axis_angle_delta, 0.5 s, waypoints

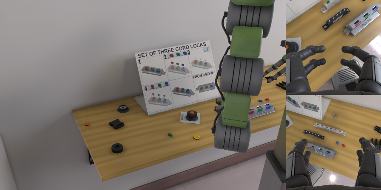R 522 -135 188, 44 39 -81, 67 -74 0, 126, tips 18 -74 147, 18 74 147, -18 74 147, -18 -74 147. L 369 98 76, 51 -18 -84, -33 -95 0, 35, tips 18 26 131, 18 -26 130, -18 -26 131, -18 26 131. Base. Camera -731 508 801, 87 -2 -50, -3 -100 -1

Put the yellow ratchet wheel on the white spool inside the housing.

right position: 0.1 0.0 0.0; index: 0.0 0.0 0.0; middle: 0.0 0.0 0.0
left position: 0.1 0.0 0.0; index: 0.0 0.0 0.0; middle: 0.0 0.0 0.0; ring: 0.0 0.0 0.0
base: 1.2 2.9 10.7
